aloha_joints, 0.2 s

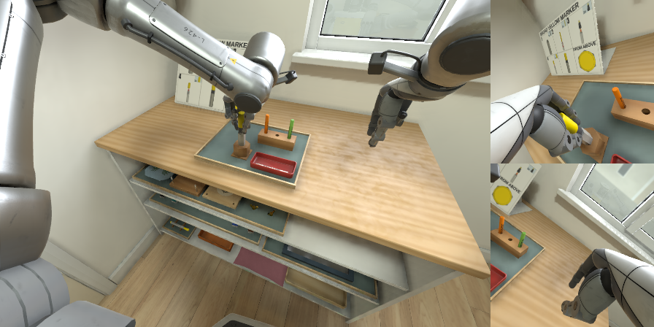R joints 94 68 -59 116 -102 95 -104, 540 -170 183, 0 0 -100, 99 -16 0, 14, tips 15 29 134, 16 72 136, 7 47 80, -11 43 71. L joints 123 52 -112 121 85 -82 133, 616 149 113, -1 1 -100, -71 -71 0, 13, tips 16 -35 134, 25 -64 136, 7 -65 135, -11 -43 67. Torso joints 471. Base. Camera 136 19 416, 72 18 -68, 24 -97 0
[2.146, 0.902, -1.953, 2.115, 1.491, -1.428, 2.318, 0.12, 0.016, -0.035, 0.134, 0.025, -0.064, 0.136, 0.007, -0.065, 0.135, -0.011, -0.043, 0.067, 1.647, 1.187, -1.023, 2.019, -1.777, 1.666, -1.817, 0.14, 0.015, 0.029, 0.134, 0.016, 0.072, 0.136, 0.007, 0.047, 0.080, -0.011, 0.043, 0.071, 0.471, 0.000, 0.000, 0.000]

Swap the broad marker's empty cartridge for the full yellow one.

[2.101, 1.065, -1.961, 2.227, 1.232, -1.178, 1.922, 0.00, 0.017, -0.051, 0.129, 0.024, -0.055, 0.133, 0.007, -0.057, 0.132, -0.011, -0.043, 0.064, 1.647, 1.186, -1.024, 2.018, -1.778, 1.667, -1.817, 0.13, 0.015, 0.029, 0.134, 0.016, 0.072, 0.136, 0.007, 0.047, 0.080, -0.011, 0.043, 0.071, 0.471, 0.000, 0.000, 0.000]
